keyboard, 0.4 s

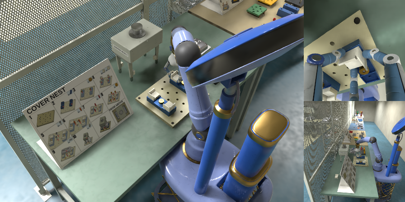R 130 1084 1086, 2 100 -10, 97 -4 -24, 44, tips 0 -31 147, 23 14 145, -29 15 146. Base. Camera 1146, 0 76 65, 100 0 0

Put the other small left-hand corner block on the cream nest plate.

> z15 thumb 0 -7 0 index 9 4 1 middle -5 3 0
